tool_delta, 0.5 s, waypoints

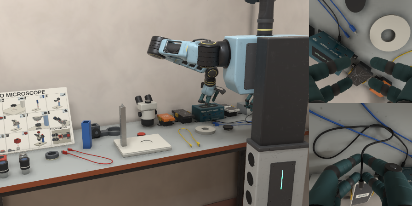R 570 526 1881, -34 94 9, -81 -24 -53, 0, tips 19 -4 132, 19 8 132, -19 10 131, -19 -7 131. L 288 456 1728, 3 91 42, -59 35 -72, 25, tips 19 21 108, 19 -21 109, -19 -20 109, -19 20 109. Base. Camera 607, 0 25 97, 100 1 0

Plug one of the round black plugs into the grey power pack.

R509418508532501515501t500510495i500486493m500490495r500510495 L500500500500500500499t500500500i500500500m500500500r500500500
